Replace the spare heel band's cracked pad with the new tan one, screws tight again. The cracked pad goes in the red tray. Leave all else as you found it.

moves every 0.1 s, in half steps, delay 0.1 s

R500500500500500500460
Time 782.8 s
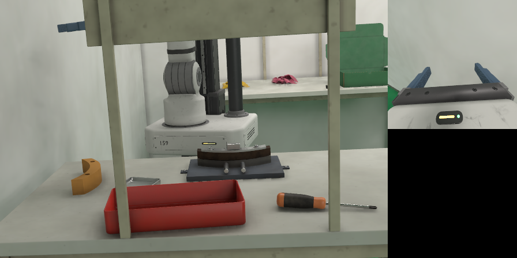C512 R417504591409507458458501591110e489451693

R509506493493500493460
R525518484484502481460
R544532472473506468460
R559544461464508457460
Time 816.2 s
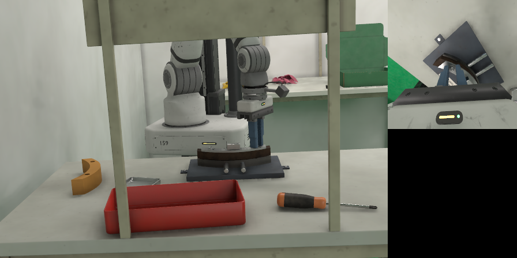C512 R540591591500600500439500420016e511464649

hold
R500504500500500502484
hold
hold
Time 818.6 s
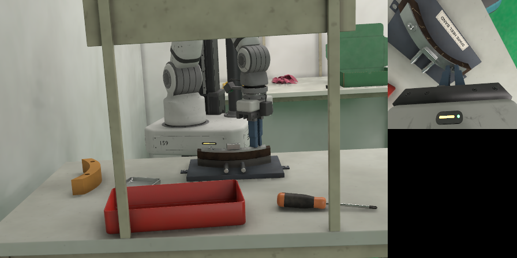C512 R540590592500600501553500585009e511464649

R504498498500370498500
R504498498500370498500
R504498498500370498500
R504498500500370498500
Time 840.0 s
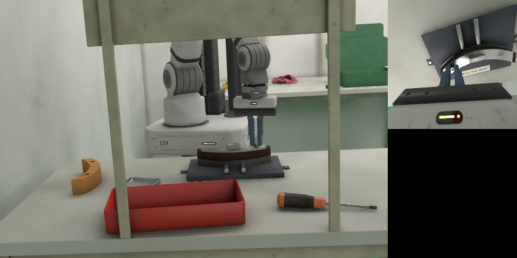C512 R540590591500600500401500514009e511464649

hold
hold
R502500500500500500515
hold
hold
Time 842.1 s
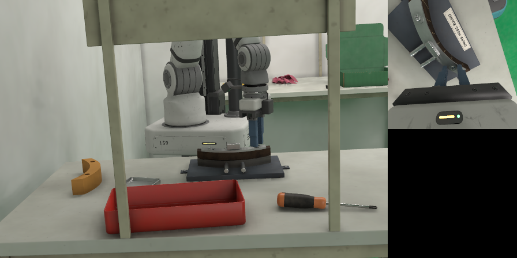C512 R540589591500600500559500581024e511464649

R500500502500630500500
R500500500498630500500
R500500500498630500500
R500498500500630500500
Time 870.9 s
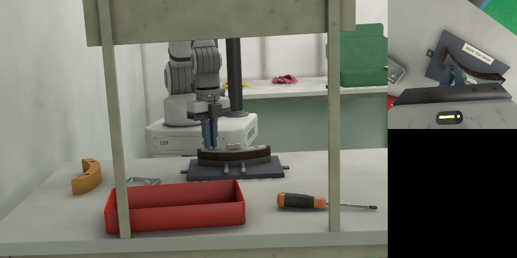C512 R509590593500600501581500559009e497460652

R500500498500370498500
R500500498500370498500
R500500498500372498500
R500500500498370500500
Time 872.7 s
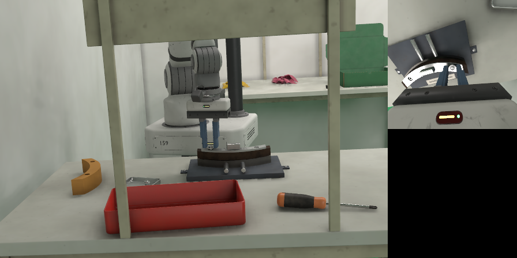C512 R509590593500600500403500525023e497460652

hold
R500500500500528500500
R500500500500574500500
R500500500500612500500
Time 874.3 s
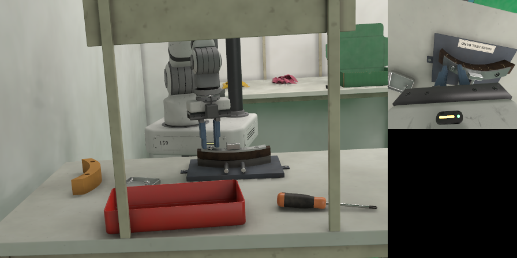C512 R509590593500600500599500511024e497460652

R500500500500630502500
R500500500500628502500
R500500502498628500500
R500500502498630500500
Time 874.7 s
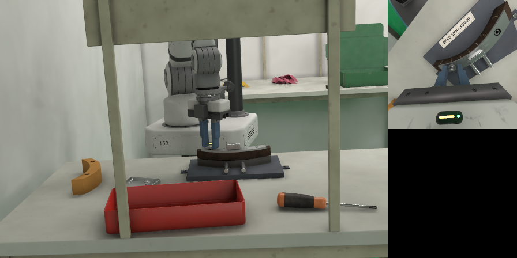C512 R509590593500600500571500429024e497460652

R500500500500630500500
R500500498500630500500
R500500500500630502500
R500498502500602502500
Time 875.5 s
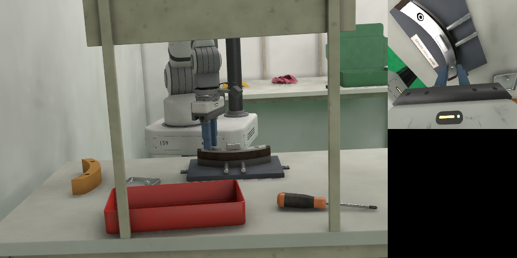C512 R509590593500600500455500411024e497460652

hold
R500500500500500500476
hold
hold
hold
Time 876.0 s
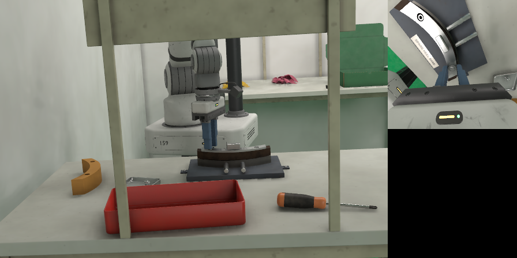C512 R509590593500600500454500411018e497460652

hold
hold
R500500500500492500500
R500500500500450500500
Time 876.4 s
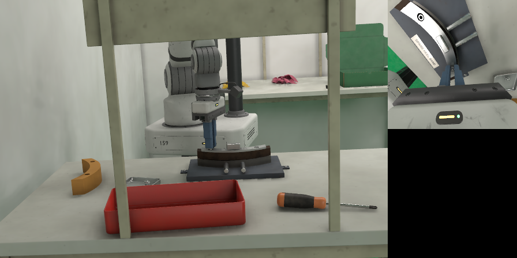C512 R509590593500600500455500411009e497460652

R500500500500404500500
R500500500500376498500
R500500500500372498500
R500500498500370498500
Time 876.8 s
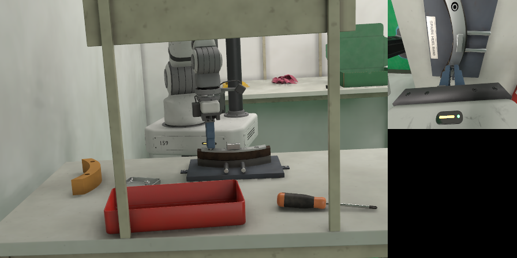C512 R509590593500600500518500402009e497460652

R500500498500370500500
R500500498500370500500
R500500498500370498500
R500500498500370498500
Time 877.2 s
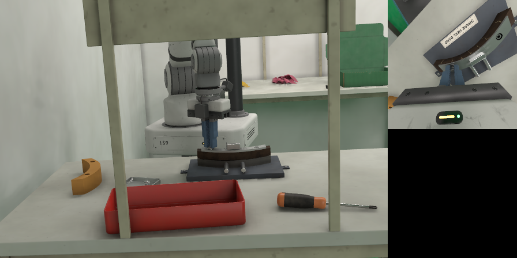C512 R509590593500600500588500453009e497460652

R500500498500372498500
R500500498500372500500
R500500498500370500500
R500500498500370498500
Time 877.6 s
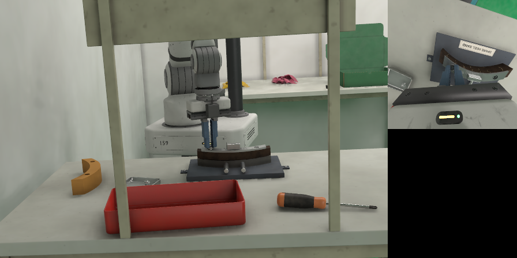C512 R509590593500600500592500539009e497460652

R502500498500370498500
R502500498500370498500
R502500498500370498500
R502500498500370498500
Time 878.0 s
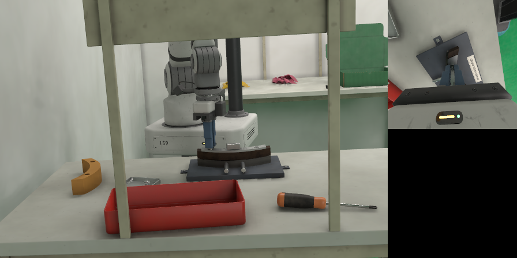C512 R509590593500600500527500596009e497460652

R502500498500370498500
R502500500500370498500
R502500500500372498500
R502500500500372498500
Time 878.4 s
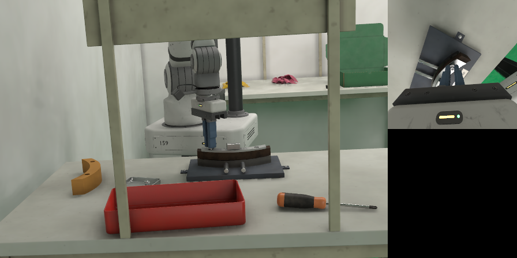C512 R509590593500600500441500581009e497460652

R502500500500378498500
R500500500500420498500
R500500500500466500500
hold
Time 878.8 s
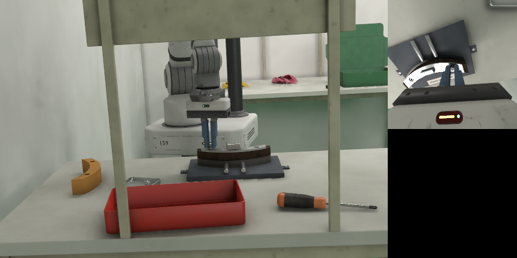C512 R509590593500600500403500526009e497460652

hold
R500500500500500500515
hold
hold
hold
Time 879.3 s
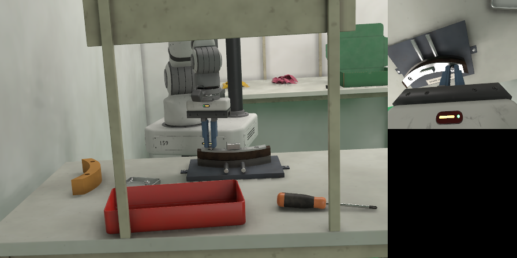C512 R509589593500600500403500525013e497460652

hold
hold
R500500500500508500500
R500500500500550500500
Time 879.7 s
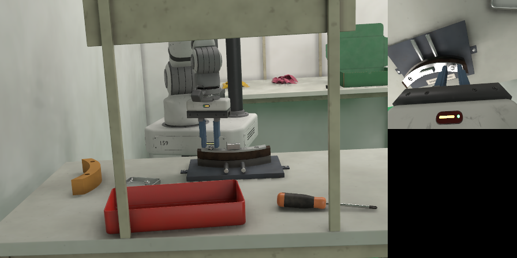C512 R509590593500600500403500525024e497460652

R500500500500596500500
R500498500500624500500
R500498500500630502500
R500500500500630502500
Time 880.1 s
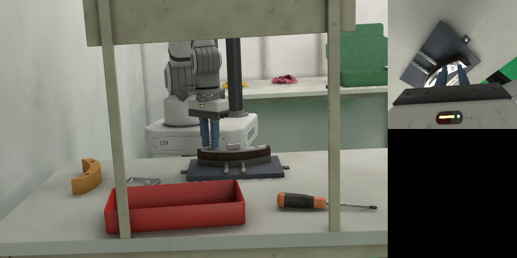C512 R509589593500600500439500579024e497460652

R500500500500628502500
R500500500498628502500
R500500500498630502500
R500500502500630500500
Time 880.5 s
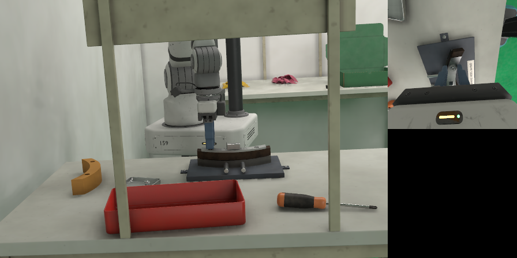C512 R509590593500600500523500597024e497460652

R500500500500630500500
R500500500500630500500
R500500500500630502500
R500500500500630502500
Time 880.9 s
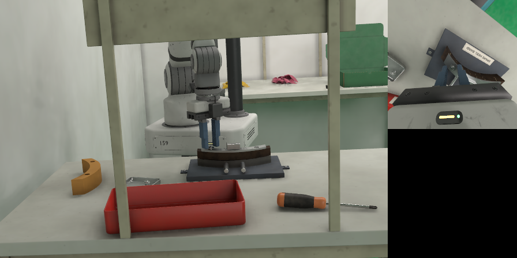C512 R509590593500600500590500543024e497460652

R500498500500628500500
R500498500498628500500
R500500500498630500500
R500500500500630502500
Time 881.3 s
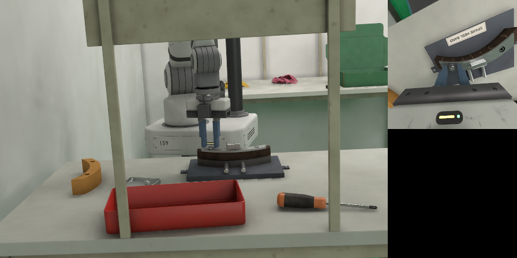C512 R509589593500600500590500456024e497460652

R500500500500630500500
R500500500500630500500
R500500502500630500500
R500500500500628502500
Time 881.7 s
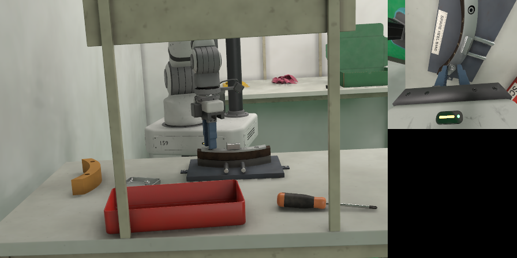C512 R509590593500600500522500402024e497460652

R500500500500620502500
R500500500500580500500
R500498500500534500500
hold
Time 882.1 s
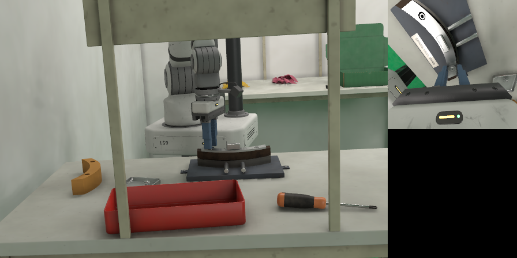C512 R509590593500600500455500411024e497460652

hold
hold
R500500500500500500476
hold
hold
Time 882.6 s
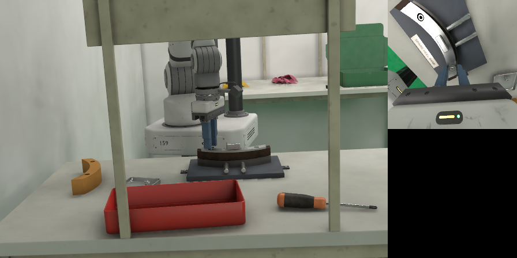C512 R509589593500600500455500411019e497460652

hold
hold
hold
R500500500498474500500
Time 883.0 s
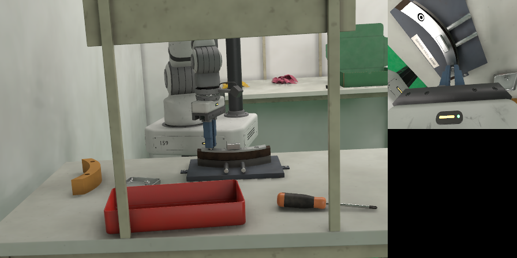C512 R509589593500600501455500411009e497460652

R500500500500426500500
R500500500500386498500
R500500498500372498500
R500500498500370498500
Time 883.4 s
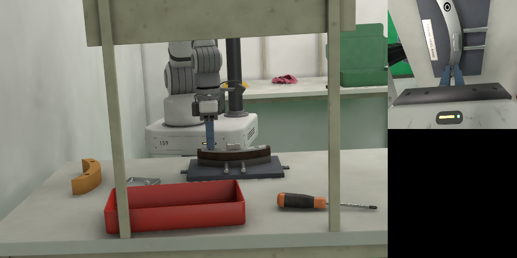C512 R509589593500600500507500400009e497460653

R500500498500372500500
R500500498500370500500
R500500498500370500500
R500500498500370500500
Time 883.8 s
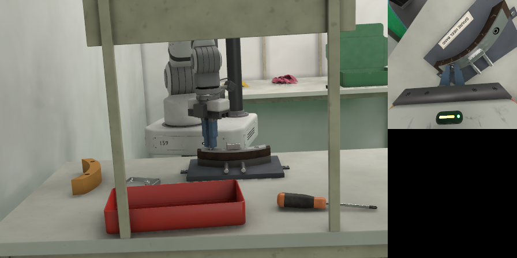C512 R509589593500600500582500443009e497460653

R500500498500372500500
R500500498500370498500
R500500498500370498500
R500500498500370500500
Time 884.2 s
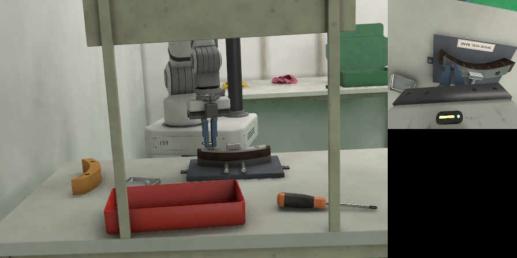C512 R509589593500600500596500529009e497460653

R500500498500370500500
R500500498500370500500
R500500498500372498500
R500500500500372498500
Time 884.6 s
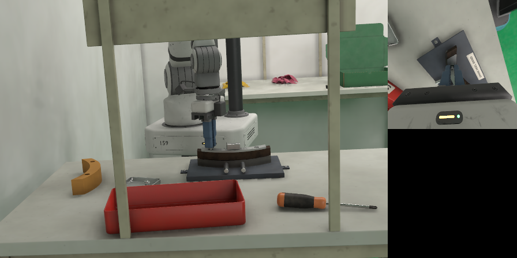C512 R509589593500600500537500593009e497460653

R500500500500370498500
R500500500500370500500
R500500500500370500500
R500500500500370500500
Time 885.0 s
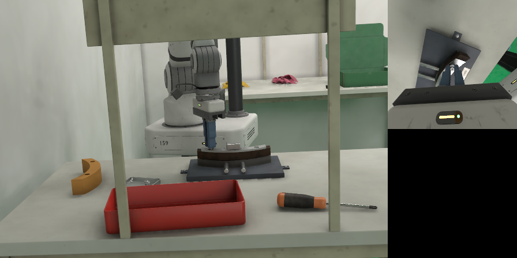C512 R509589593500600500451500587009e497460653

R500500500500370498500
R500500500500398498500
R500500500500446500500
R500490500
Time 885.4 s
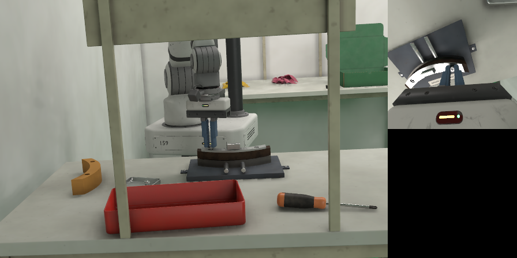C512 R509589593500600500404500528009e497460653

R500476500
R491468495500516500500
R475472486502546500500
R458484476502576500500
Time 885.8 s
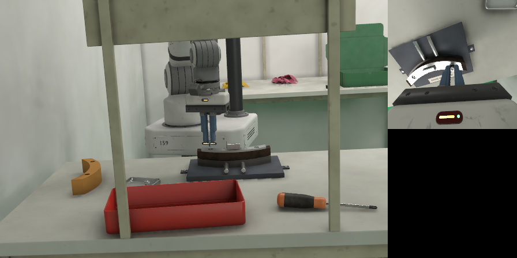C512 R508585592500600500405500532009e496459655

R443496469502600502500
R437504465502614504500
R435506464500618504500
R435508464500618504500
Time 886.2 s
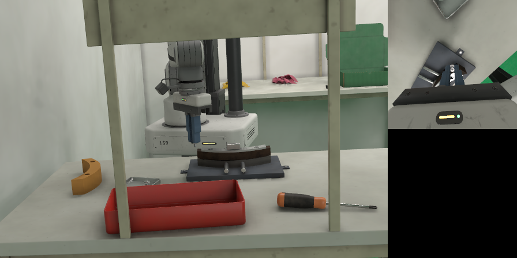C512 R497584586500600502449499586009e492460652

R433506464500618502500
R433506464500620502500
R432506462500620504500
R432508462500618504500
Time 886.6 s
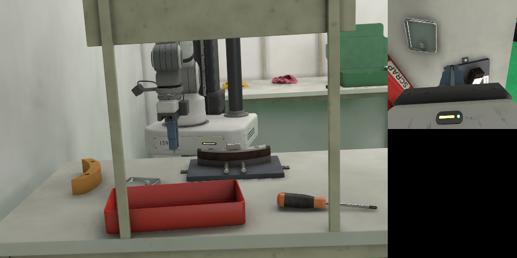C512 R483586578501600502528498596009e487463646

R430508462500618504500
R430508462498620504500
R432508462498620504500
R435516464498614502500
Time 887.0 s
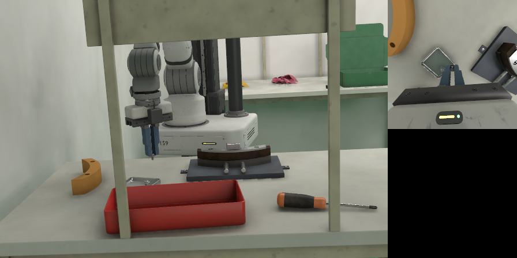C512 R469587570500600502590499544009e481467640

R439530465498606502500
R452542474498582502500
R474546484498546502500
R491538495498518500500
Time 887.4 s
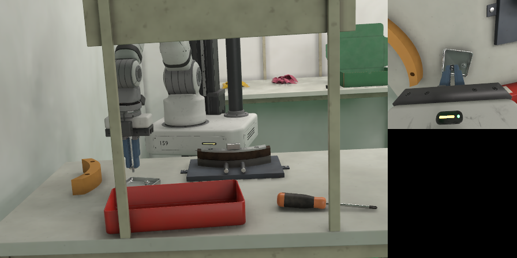C512 R458594564500600501598500480009e475473633

hold
hold
R500498500
hold
